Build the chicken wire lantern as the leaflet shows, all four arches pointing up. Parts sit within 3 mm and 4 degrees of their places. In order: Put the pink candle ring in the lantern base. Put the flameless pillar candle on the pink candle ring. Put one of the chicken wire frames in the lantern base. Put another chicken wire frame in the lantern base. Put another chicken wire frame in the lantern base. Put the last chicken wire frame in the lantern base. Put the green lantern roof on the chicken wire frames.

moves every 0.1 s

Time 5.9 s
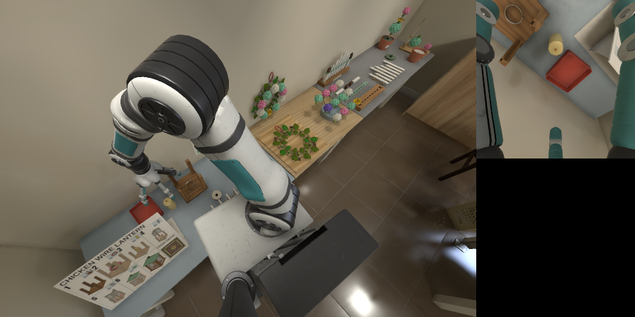C560 R417674323500600500415500448158t500410647i585472647m553573647r447573647l415472647e483537300

R502499500
B497501500
B490505500
B480510500
B470515500
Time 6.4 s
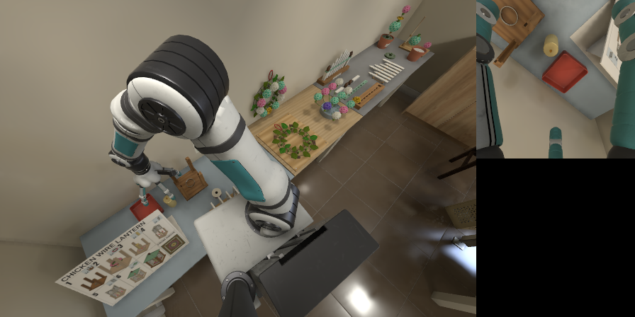C560 R417674322500600500415500448158t500410647i585472647m553573647r447573647l415472647e483537300

B461519501
B455522501
B451524501
B450525501
R501499501 B450524501
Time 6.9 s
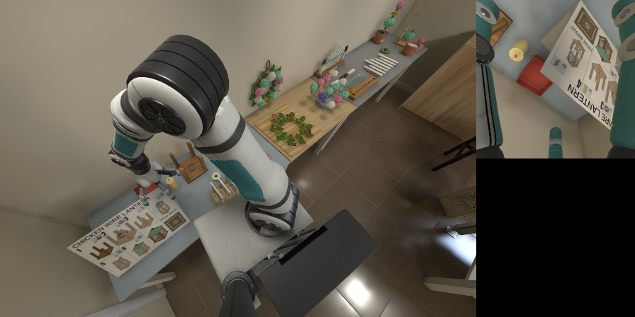C560 R417674323500600500415500448158t500410647i585472647m553573647r447573647l415472647e483537303

B453523501
B458521500
B465518500
B473513500
B482509501
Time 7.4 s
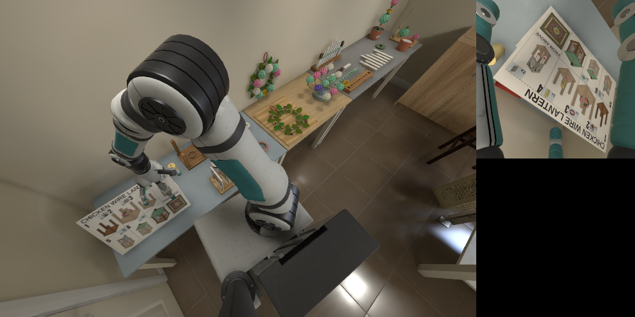C560 R417674324500600500415500448158t500410647i585472647m553573647r447573647l415472647e483537302

hold
hold
hold
hold
hold
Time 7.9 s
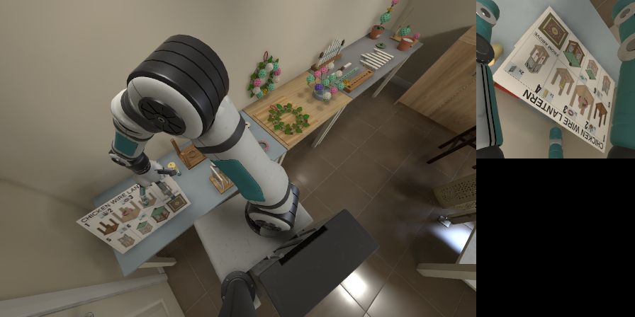C560 R417674323500600500415500448158t500410647i585472647m553573647r447573647l415472647e483537299

hold
hold
hold
hold
R504491502t500503500i497501500m498498500r502498500l503501500
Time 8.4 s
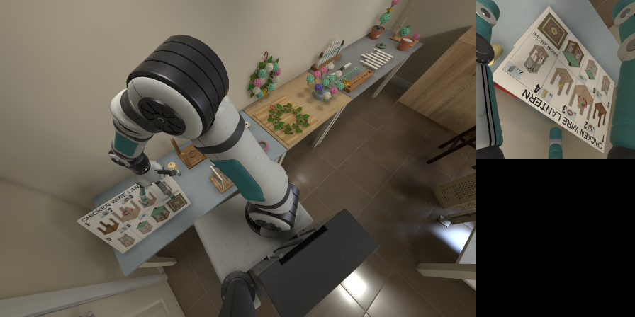C560 R417674323500600500415500448158t500410647i585472647m553573647r447573647l415472647e483537300

R508484505500501500500t500506500i494502500m496495500r504495500l506502500
R520490515500504500500t500509500i491503500m494492500r506492500l509503500
R533502525500506500500t500511500i490503500m494491500r506491500l510503500
R539511532500506500500t500509500i490503500m494491500r506491500l510503500
R540514534500507500500t500507500i490503500m494491500r506491500l510503500
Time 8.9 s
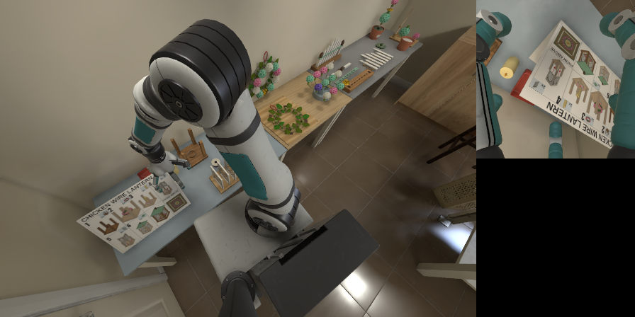C560 R431674335500600500411500455135t500424647i572476647m544561647r456561647l428476647e490535302

R540516534500507500500t500505500i490503500m494491500r506491500l510503500
R541516533501507500500t500505500i490504500m494491500r506491500l510504500
R541516533501507500500t500506500i490503500m494492500r506492500l510503500
R541515533501507500500t500507500i496501500m497497500r503497500l504501500
R542515533501507499500t500508500i496501500m498497500r502497500l504501500
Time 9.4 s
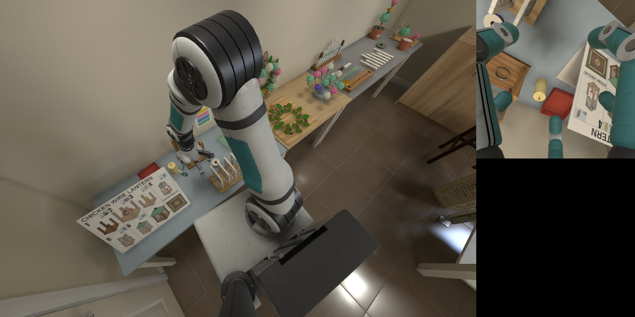C560 R452683353500600500405499467112t500433647i560480647m537551647r463551647l440480647e494536312

R541515534501507499500t500499500i497501500m498497500r502497500l503501500
R541516533500508500500t500506500i485505499m491487499r509487499l515505499
R541516533500508500500t500500499i499501500m499500500r501500500l501501500
R541515534501507499500t500504500m501502500r499502500
R540515534501507499500t500502500
